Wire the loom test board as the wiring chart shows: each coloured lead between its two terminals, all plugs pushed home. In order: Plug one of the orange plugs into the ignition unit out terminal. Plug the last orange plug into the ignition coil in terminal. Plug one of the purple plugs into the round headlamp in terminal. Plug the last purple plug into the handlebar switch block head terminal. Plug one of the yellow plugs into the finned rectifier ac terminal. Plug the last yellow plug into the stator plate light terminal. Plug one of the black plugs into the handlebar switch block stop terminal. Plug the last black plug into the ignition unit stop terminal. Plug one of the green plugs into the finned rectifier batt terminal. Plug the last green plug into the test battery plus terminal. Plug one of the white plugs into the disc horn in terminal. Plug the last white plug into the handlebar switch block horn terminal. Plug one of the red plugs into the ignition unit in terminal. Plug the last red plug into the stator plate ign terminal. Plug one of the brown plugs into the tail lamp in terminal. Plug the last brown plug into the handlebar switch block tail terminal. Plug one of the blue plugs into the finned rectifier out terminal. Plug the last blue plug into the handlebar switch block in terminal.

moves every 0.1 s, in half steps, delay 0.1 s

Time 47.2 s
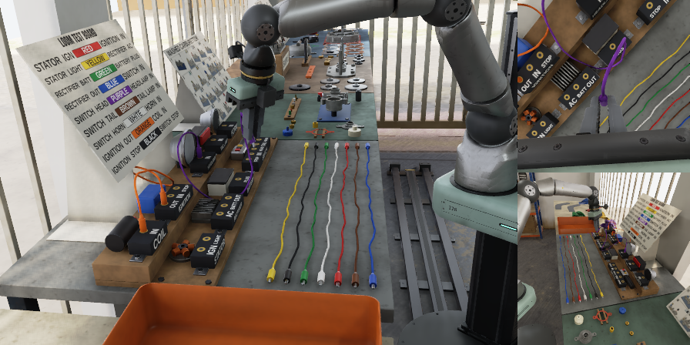C523 R489588514482596521576500565011e590523518

R498500612515476515500
R498502610513476513500
R500504610511476513500
R498510608511478513500
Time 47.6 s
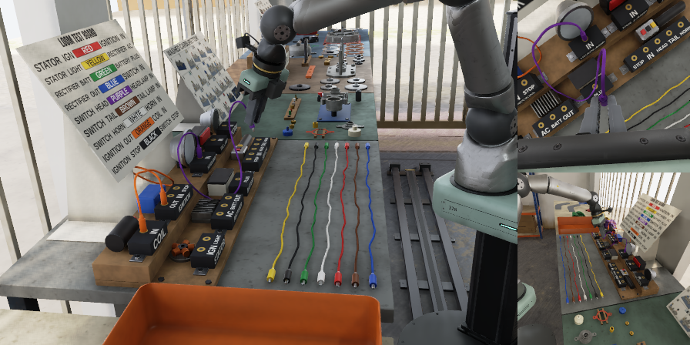C523 R489589539468591526562500578011e597516527

R500514608509478515500
R498520606509476515500
R498528604508474517500
R497538596508474517500
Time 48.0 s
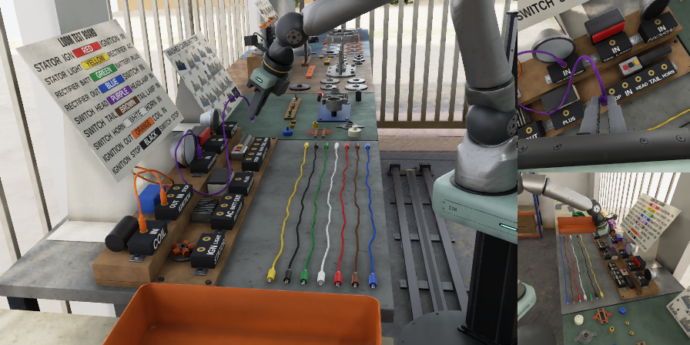C523 R489593563453585525547500588011e601512538

R498548584507474515500
R500556568505476514500
R500558548503480512500
R499556530503482510500
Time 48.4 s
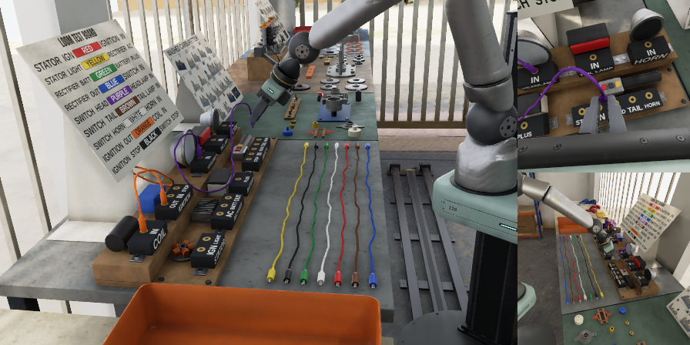C523 R488604580440578518529500596011e598512550

R501548516501486508500
R501534506502492504500
R500518500500496502500
hold
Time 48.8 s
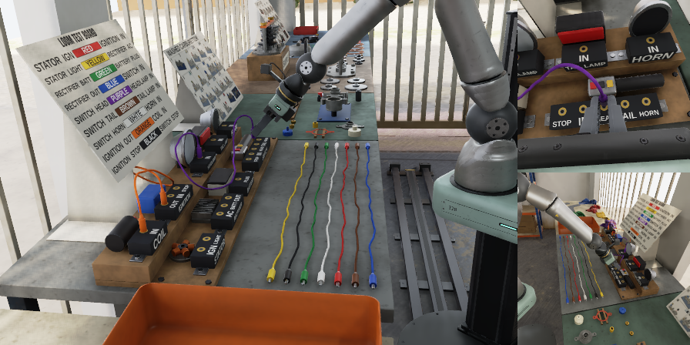C523 R488613583435574514521500598011e596513559

R502500502500500500500
hold
R500500500
R500502500
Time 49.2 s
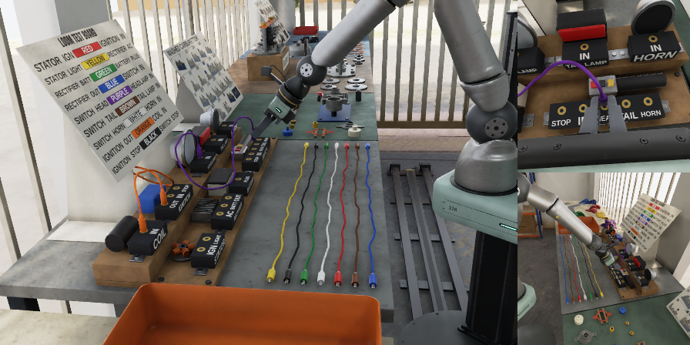C523 R488613584434574514521500598011e596513559

R500508498
R500516500
R498516500
R500514500
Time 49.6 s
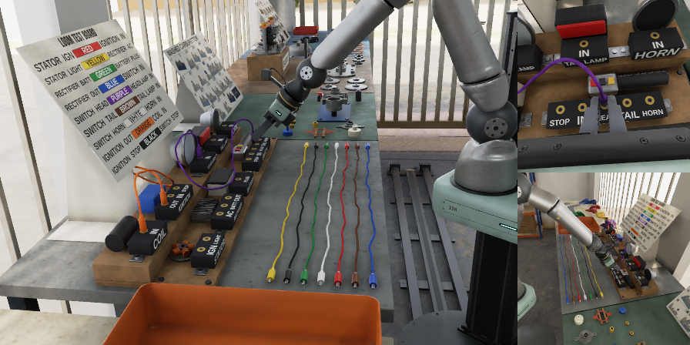C523 R488616583434574514521500598011e594514560

R500512500
R500512500
R500514500
R500518500500500500500
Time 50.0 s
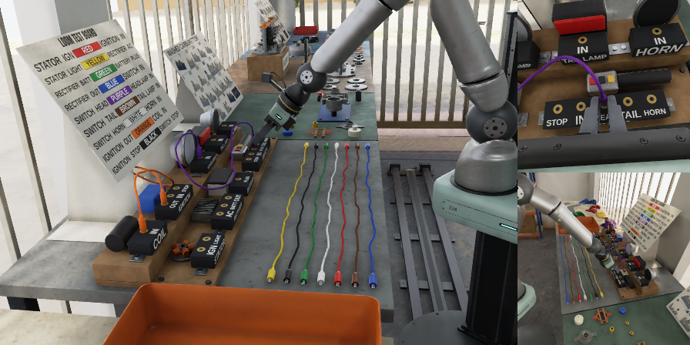C523 R488618583434574514521500598011e593515561

R500522500
R500526500
hold
R500516500
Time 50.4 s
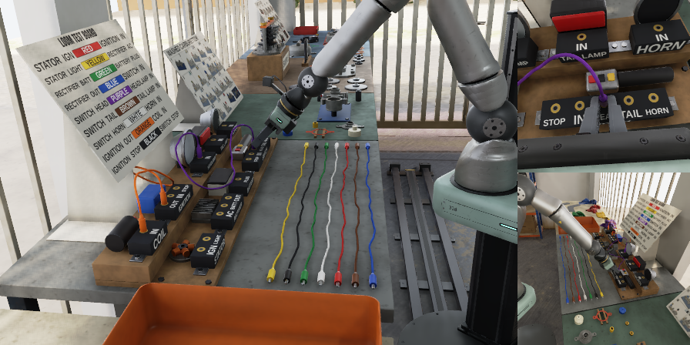C523 R488620583433573514521500598011e592515563

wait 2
R500508500
R500500500
R500498500
hold
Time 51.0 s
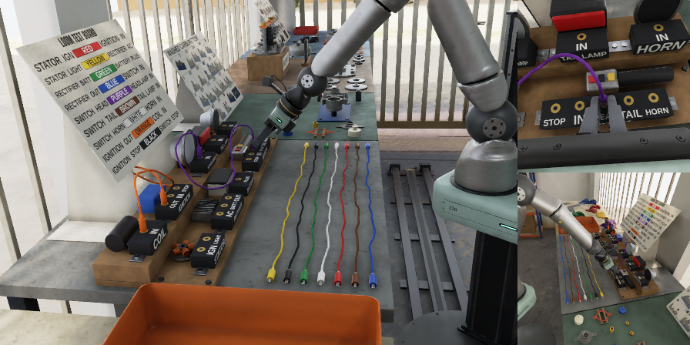C523 R488620583434574514521500598011e592515562

hold
R500498500500500500510
R500498500500500500509
hold
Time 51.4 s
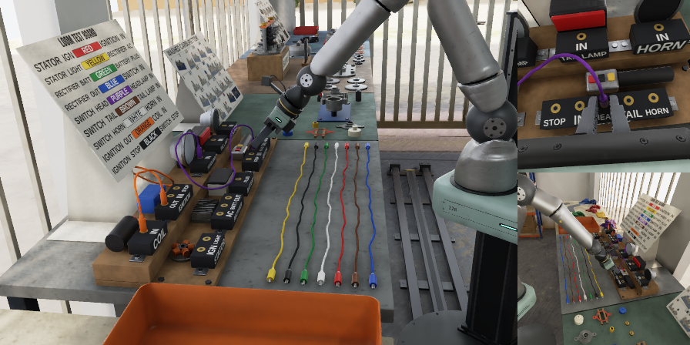C523 R488620583434574514521500598020e592515562

hold
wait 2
R508476499498502496500
R518450496499502492500
R521438492497506490500
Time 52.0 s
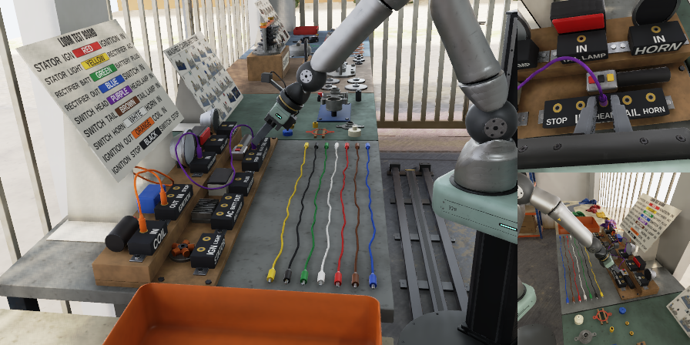C523 R490614583436576514521500598020e596513557

R520438496495510486500
R520436496496512482500
R522434496494518477500
R521438494492524473500
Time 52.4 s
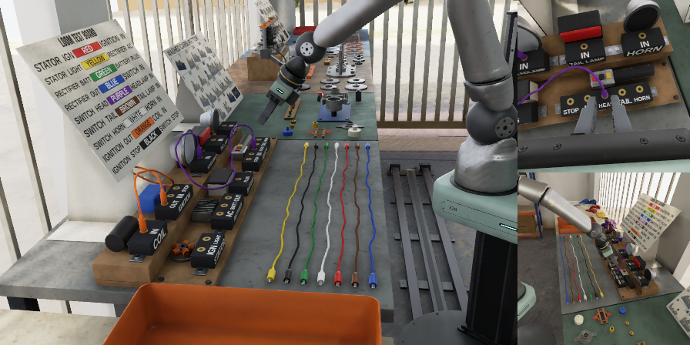C523 R495600582449584516531501595020e603510549

R519446490490526473500
R514456479490526475500
R509468463490526477500
R509480445488526477500
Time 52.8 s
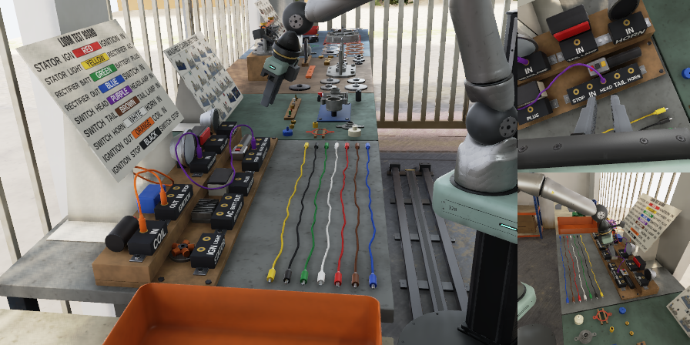C523 R498589577469593517549500587020e602511545

R506488432486526477500
R505494424484526478500
R504498416484526480500
R503502408484526480500
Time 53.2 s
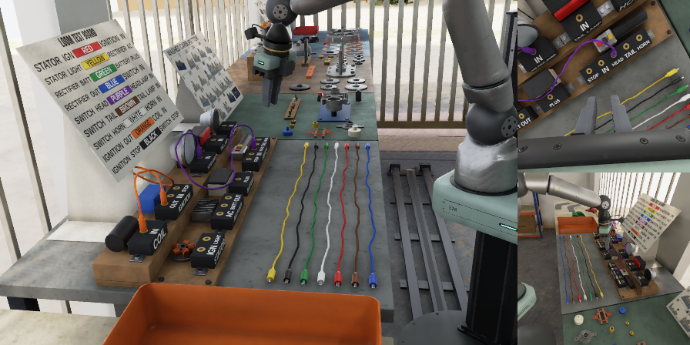C523 R500587560487599511566500575020e595514540

R501506404482526480500
R501508400480526482500
R502508396479526484500
R502510394479524484500
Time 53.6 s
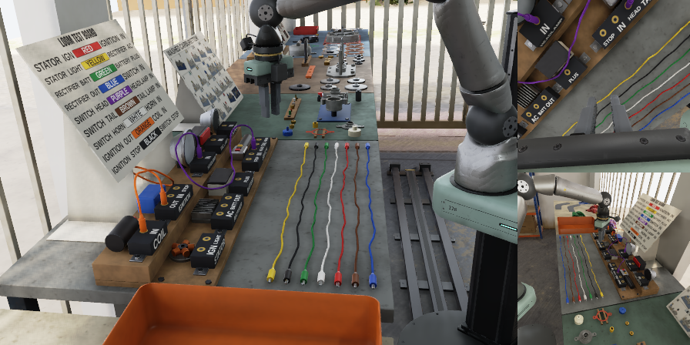C523 R500589538502600497580500560020e588518534

R500514392479524486500
R498516389479526488500
R500516390477526488500
R498518389477524490500
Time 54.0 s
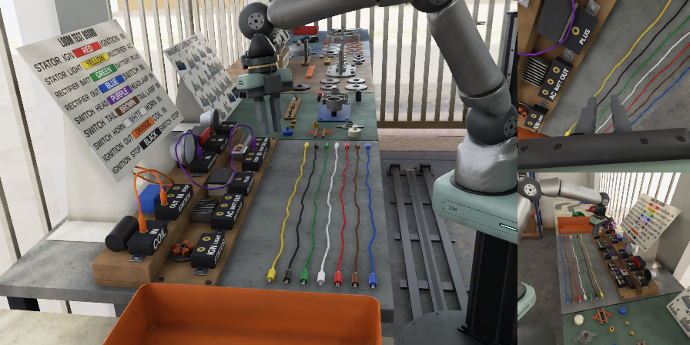C523 R500592513510598480590500544020e584522529

R498520391477526492500
R498522391475526492500
R500524396474526494500
R497530399474526494500
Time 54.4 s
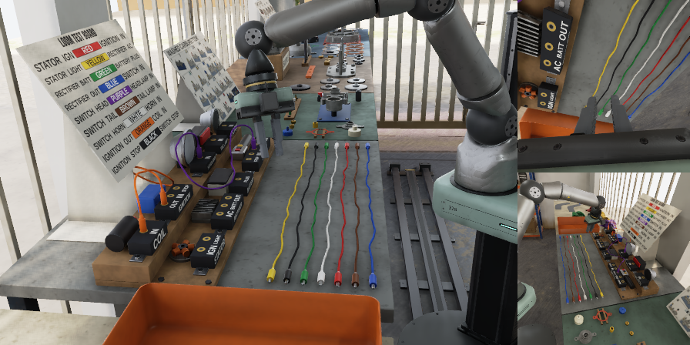C523 R499597489510592461597500525020e581525525

R497534401474526496500
R497538405474526498500
R498544411474526500500
R495550419474526500500
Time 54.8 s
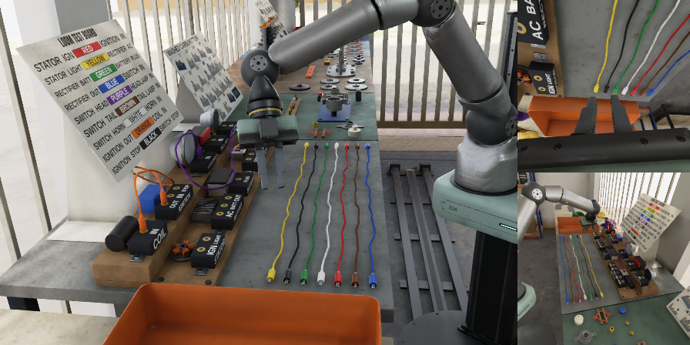C523 R499605468504582443600499505020e580527521

R496552433476524502500
R497552445478522502500
R496552459482520502500
R496550474486516503500
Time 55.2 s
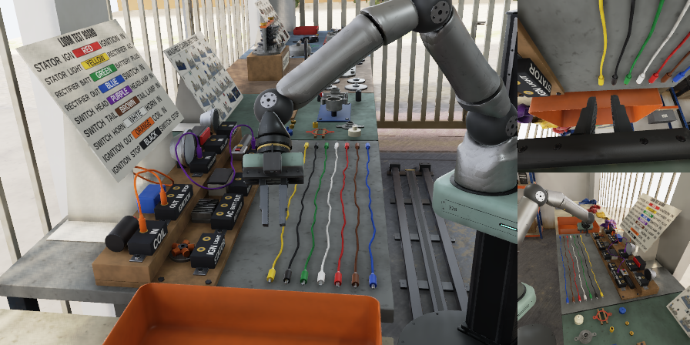C523 R498617455493571430599499489020e578530519

R497540486490510503500
R499530494494508503500
R500514496496504502500
R500502500
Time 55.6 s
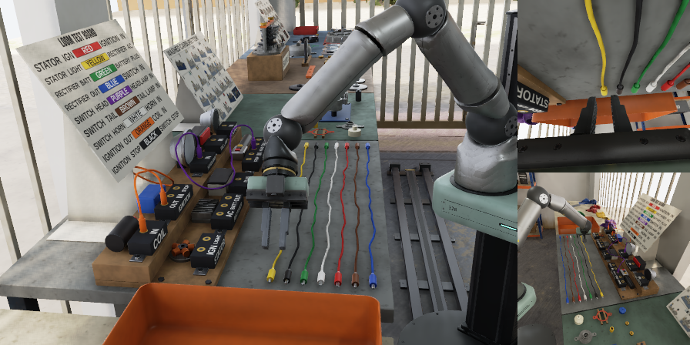C523 R498623452487567427598500483020e575532519

hold
R500500500
R499502494
R496512478
R495520465
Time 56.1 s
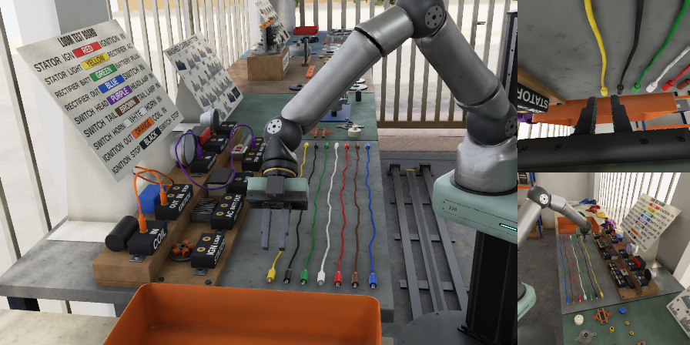C523 R497624451487567427598500483020e575533518

R495524463500502500500
R497522468
R496520478
R495516486e496514484
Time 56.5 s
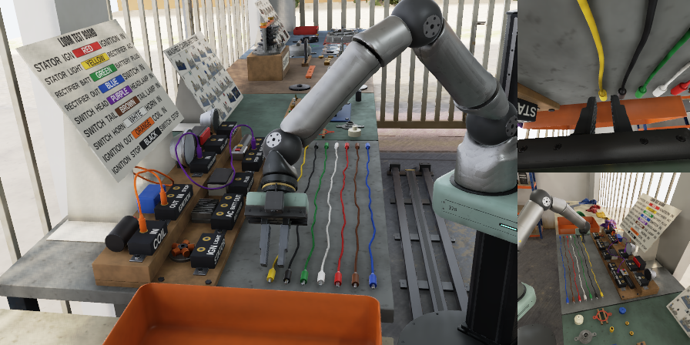C523 R496629444487567427598500482020e572537514

hold
hold
hold
R500500500500500500480
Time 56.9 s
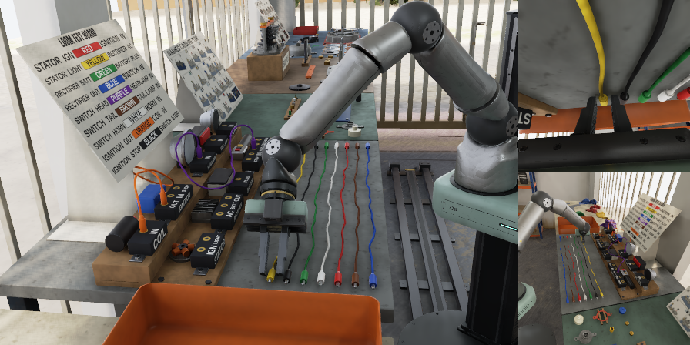C523 R496630443487567427598500482020e572538512

hold
hold
hold
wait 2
R502482504508496499500
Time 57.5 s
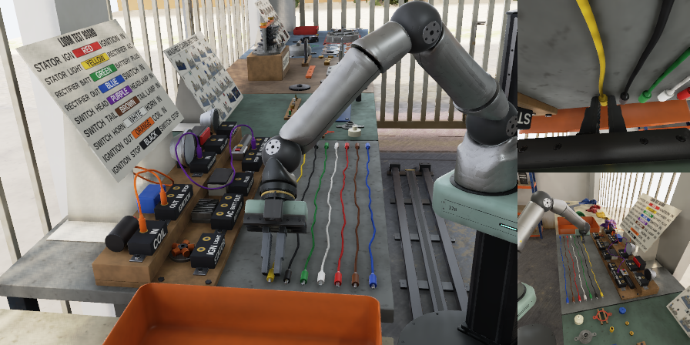C523 R496630443487567427598500482010e572538513

R501462508516490497500
R501446512522486498500
R501442514528484497500
R501438516530482497500
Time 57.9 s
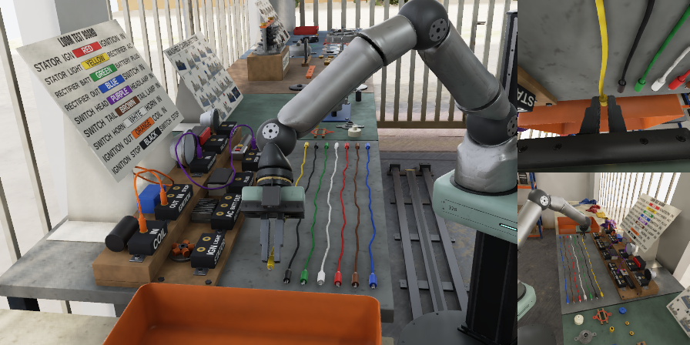C523 R496622445493576435599500490010e576536510

R498440518530480499500
R496446518530478501500
R497450514530478501500
R495456514528478503500
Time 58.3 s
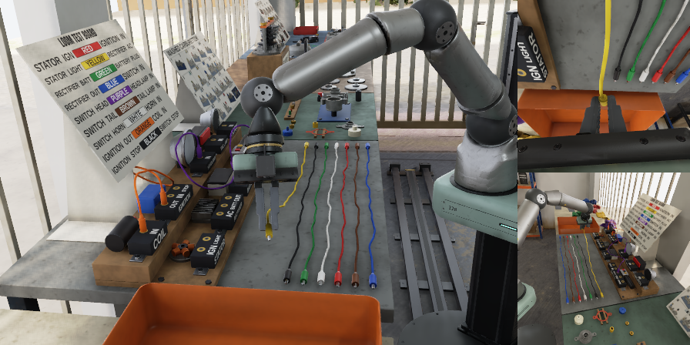C523 R496608449502589455600500506010e577538506

R493460515528476505500
R493464515526474504500
R493466515526474504500
R496470520526474506500
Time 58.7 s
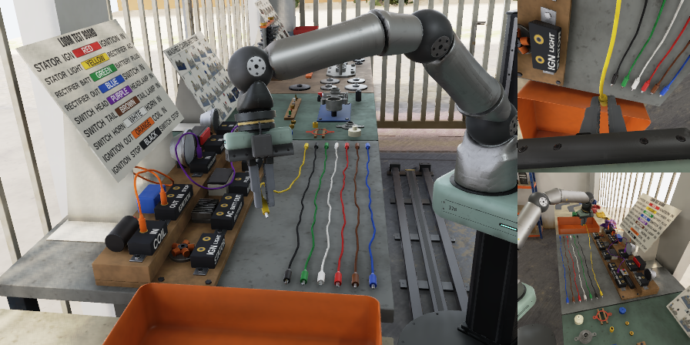C523 R494600452506597475597500524010e573544503

R500474522523474508500
R504476524521474510500
R503480528521472510500
R499482528521472510500
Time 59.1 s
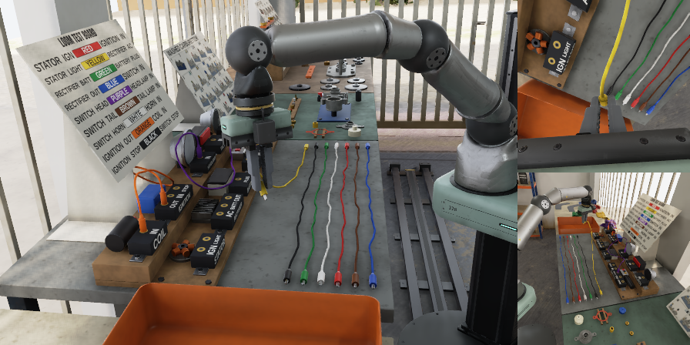C523 R494594457503600493590501543010e574545501

R494484526521472512500
R488484521519472512500
R482486520517472514500
R474490520517472514500
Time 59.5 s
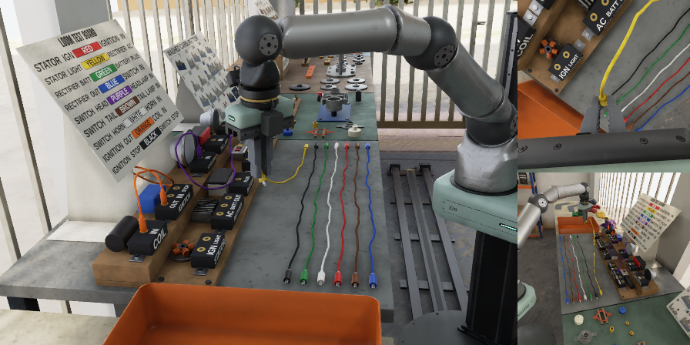C523 R492590463494599508578500562010e576544500

R470490515517470516500
R466494515515470515500
R466494517512470517500
R470496525510470517500
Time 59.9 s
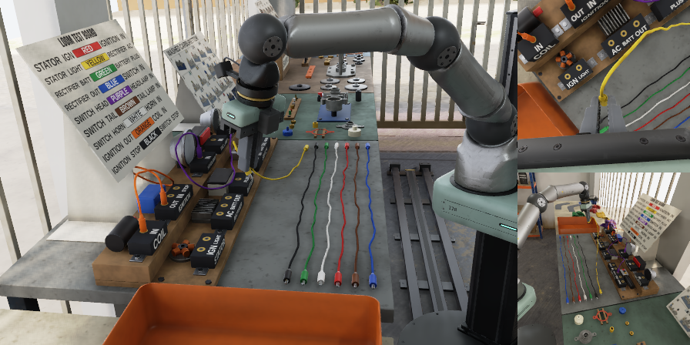C523 R486588467480597516562500578010e578543499

R477500530510470517500
R479502534508468517500
R479504536508468517500
R478508538506468517500
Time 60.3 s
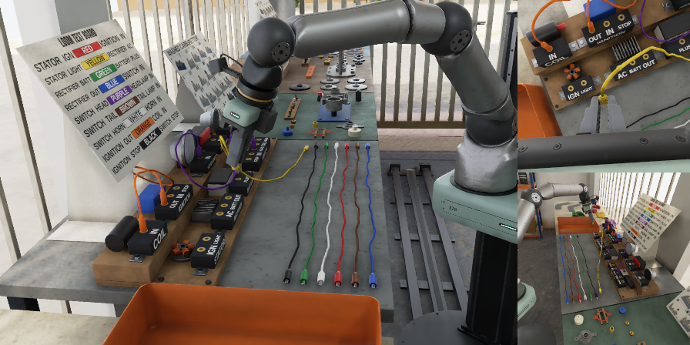C523 R480589474464592516542500591010e585535502

R481510536504468516500
R481516536504468516500
R481524534504470516500
R483532531503470516500
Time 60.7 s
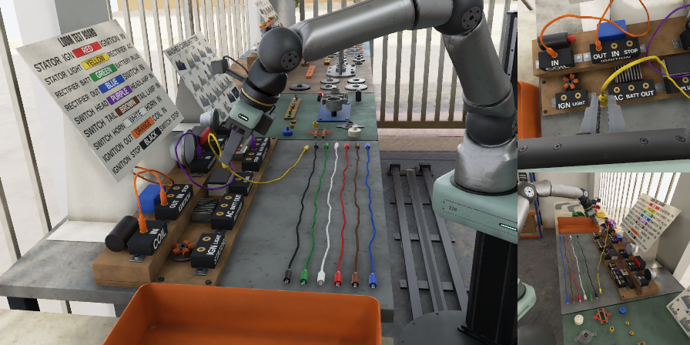C523 R476592482449586509518500598010e590527508

R483540529501468516500
R486548525499470516500
R490552517499472514500
R493554511499476512500
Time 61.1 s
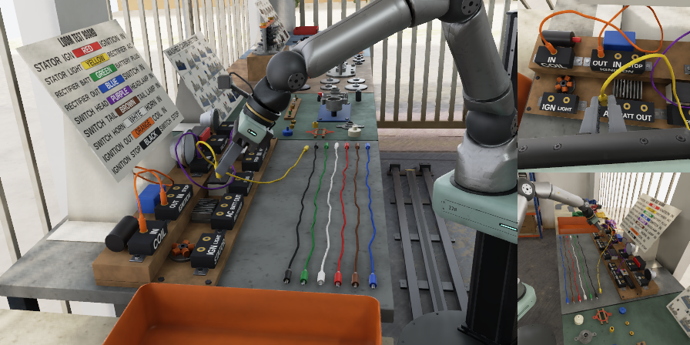C523 R472602488438579497495500600010e589524515

R495552508499482508500
R498544504499486506500
R500534502500490504500
R500518502498494502500
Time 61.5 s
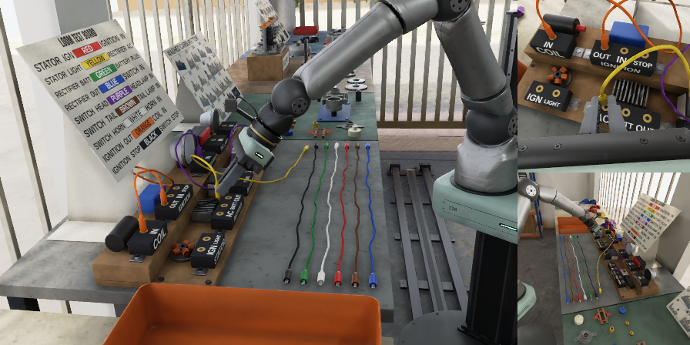C523 R471612489435575488481500598010e586525519

hold
R500500500500500500500
hold
hold
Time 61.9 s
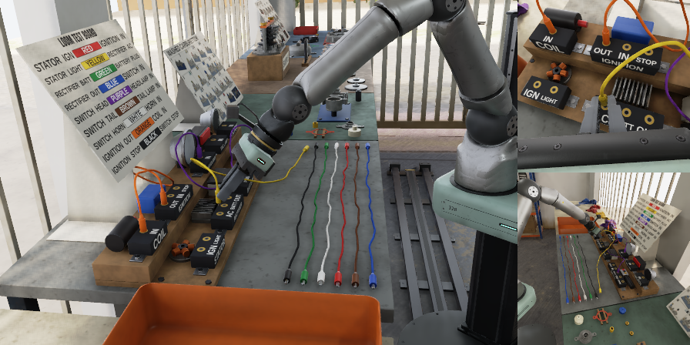C523 R471614489434574486480500598010e585525520

hold
R500508500
R500516500500500502500
R500518500
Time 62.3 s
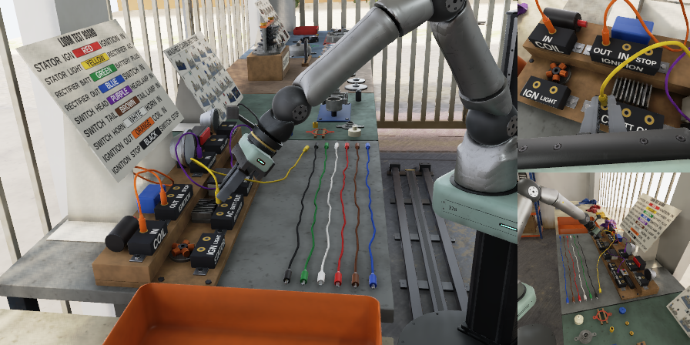C523 R471615489434574486480500598010e585525519

R500514500
R500512500
R500512500
R500514500
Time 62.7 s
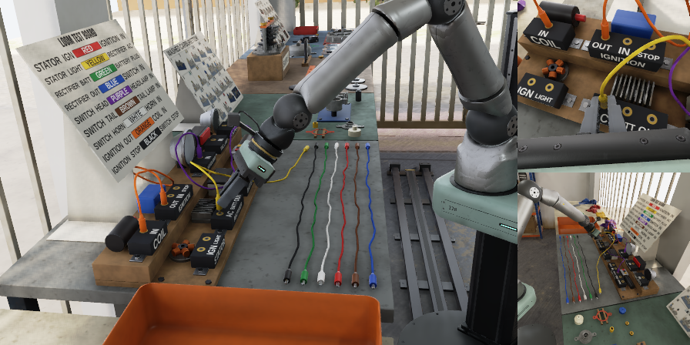C523 R471618489434574486480500598010e584526518

R500518500
R500522500
R500526500
R500526500
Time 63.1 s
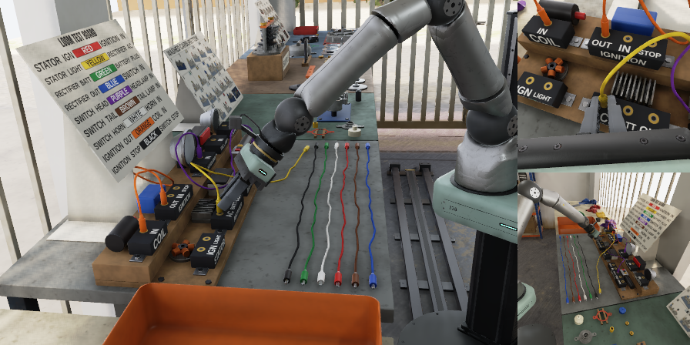C523 R472619489433572486480500598010e583527518

hold
hold
hold
hold
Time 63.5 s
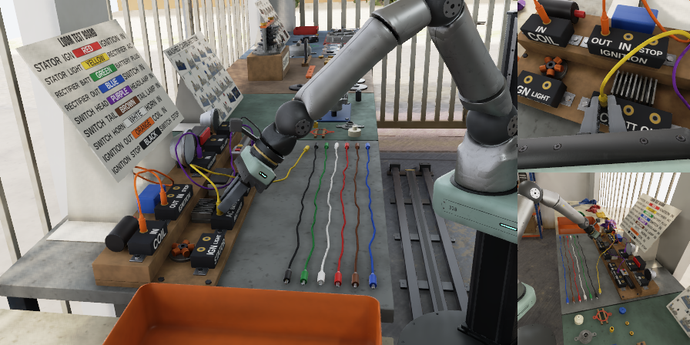C523 R471620489432572486480500598010e583527517

R500508500
R500498500
hold
hold
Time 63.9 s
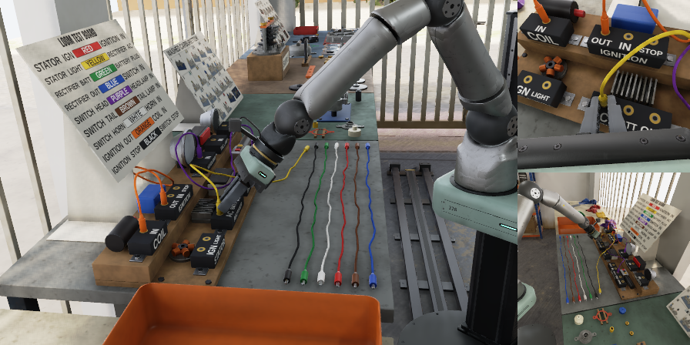C523 R471620489434574486480500598010e583527518

R500496500500500500510
hold
hold
hold
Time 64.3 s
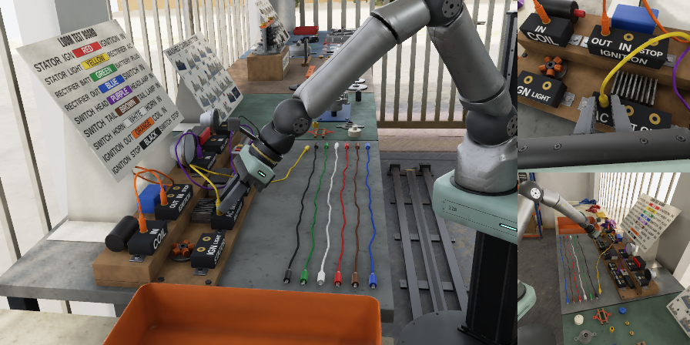C523 R471619489434574486480500598020e583526518

hold
hold
R510478501500500496500
R518452504501498492500
R526426506503494486500
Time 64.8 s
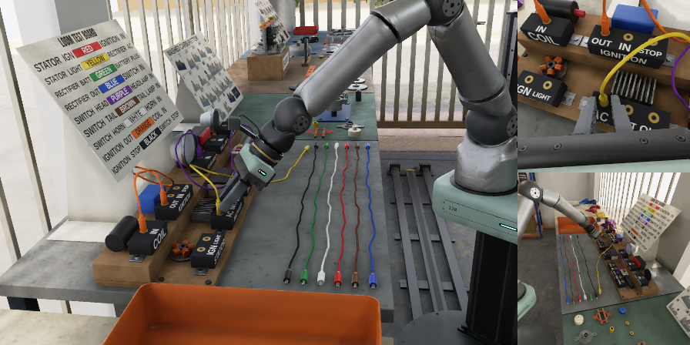C523 R473616489435575486479500598020e586524520

R527418509506490478500
R528416507507486472500
R523422508509484471500
R523438514511482471500
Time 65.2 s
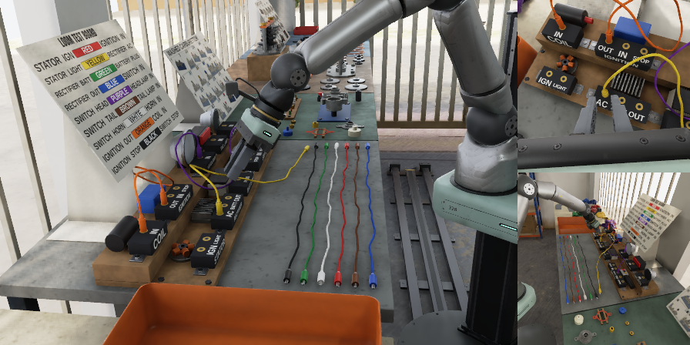C523 R479598491450585485471500596020e589519529

R524452522511480471500
R527466539511480471500
R529478553513480471500
R532488565515480471500
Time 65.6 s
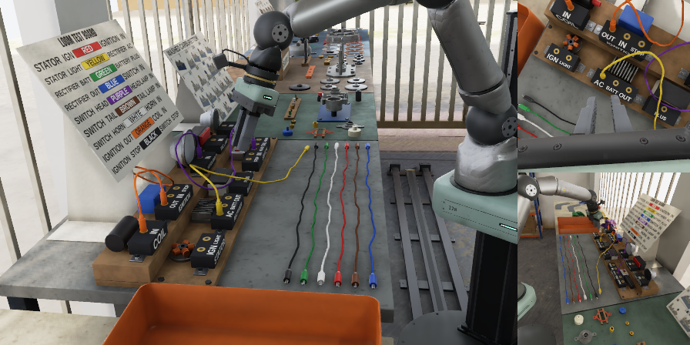C523 R485589498472595487458500591020e586520533

R533496575515478471500
R534502584517478473500
R536508588516480475500
R538512592518480476500
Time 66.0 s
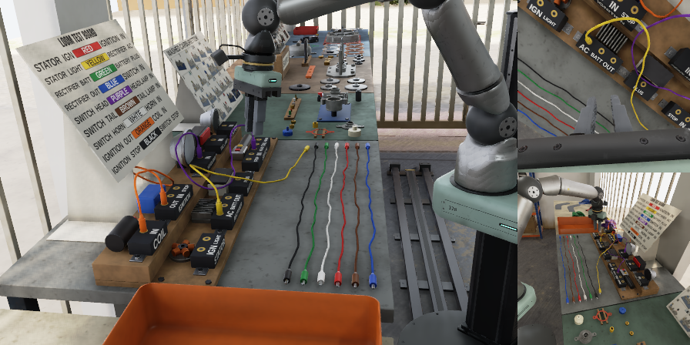C523 R492588514493600495444500583020e584520538

R537514598520480476500
R537514598520480476500
R539516602520480476500
R539520602522480478500
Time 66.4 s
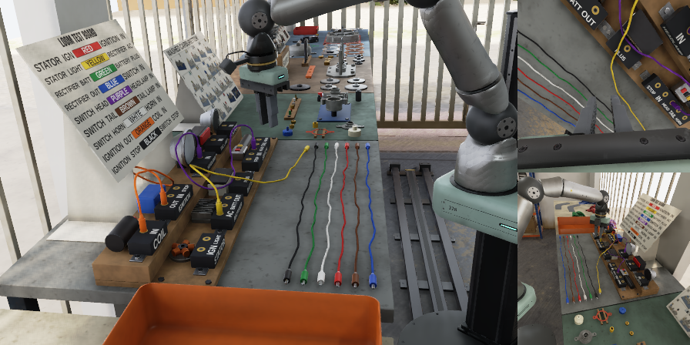C523 R501590536510599510431500573020e584520542

R537524602524480480500
R537526600524480480500
R537528598524480482500
R535534594526480482500
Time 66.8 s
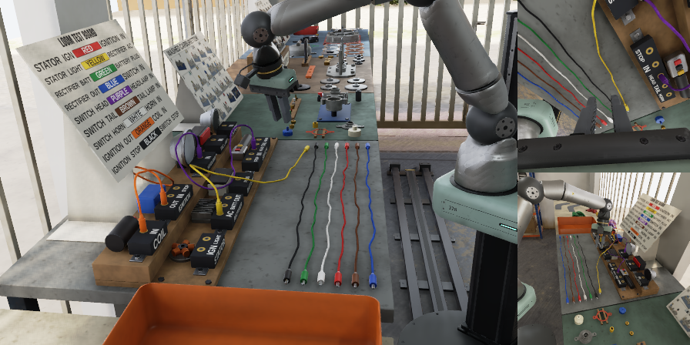C523 R509596558523593529421500561020e584519544

R534538590526480482500
R528546583526480484500
R529552579525480486500
R524558567525482488500
